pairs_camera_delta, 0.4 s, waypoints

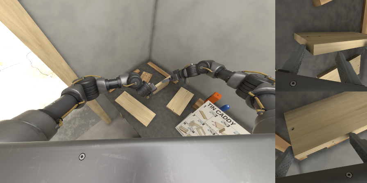R 242 -104 819, -57 15 81, -70 42 -57, 107. L 102 3 762, 32 8 94, 79 -58 -22, 59. Base. Camera 764, 0 -53 -85

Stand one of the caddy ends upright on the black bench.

R: position x=+8 y=-13 z=-12 rotation rx=-0.8 ry=-1.1 rz=-0.2 grip=-1 | L: position x=-7 y=-1 z=-14 rotation rx=+0.4 ry=+1.0 rz=-0.2 grip=-1 | base forward=+0 left=+0 turn_left=+0.0
